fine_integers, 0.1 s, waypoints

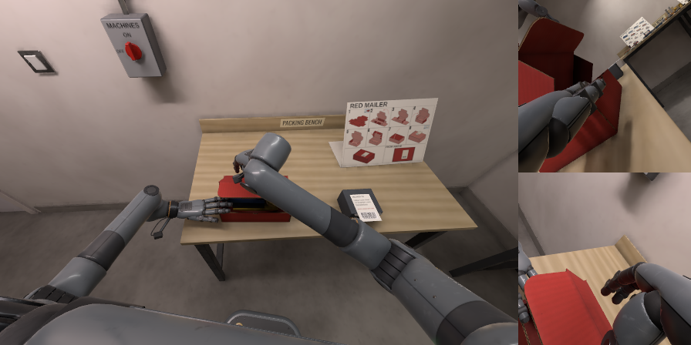R 512 104 223, 0 -1 -100, 78 62 0, 84, tips 17 -3 124, 28 97 125, 6 97 125, -17 97 121. L 454 246 11, 17 -46 -87, -27 83 -49, 31, tips 58 -103 74, 34 -148 90, 6 -154 100, -22 -147 94. Base. Head 8 50. Camera 124 10 722, 64 9 -76, 14 -99 0
51188,10436,22295,13590,28275,-80,8353,1666,-306,12381,2816,9690,12471,560,9703,12452,-1705,9666,12100,45389,24649,1097,-4684,29090,-7606,3125,5839,-10328,7385,3400,-14786,8971,560,-15419,9960,-2219,-14691,9363,0,0,0,1399,8714

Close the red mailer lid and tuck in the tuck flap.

52063,10497,18778,13660,28256,12,8526,1698,-407,12386,2825,9703,12487,560,9717,12453,-1718,9648,12086,45261,24748,260,-4608,29387,-7133,1637,5830,-10290,7436,3301,-13989,9974,560,-15215,10262,-2117,-14075,10080,2,0,-8,1368,8714
